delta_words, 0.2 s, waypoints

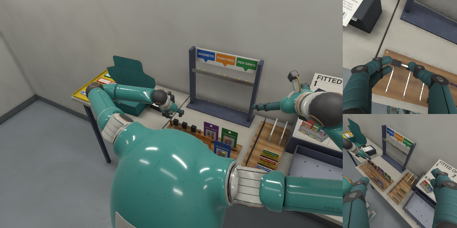R 295 476 571, -2 54 84, 95 -24 18, 126, tips 0 -75 146, 12 74 147, -12 74 147. L -41 877 958, 25 87 42, 95 -15 -25, 33, tips 0 26 146, 12 -25 147, -12 -25 147. Base. Camera 983, -5 67 74, 100 7 0

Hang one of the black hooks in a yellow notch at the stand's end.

R right 0 L down 12 tipaway 0 open 1t500500500i500500500m500500500
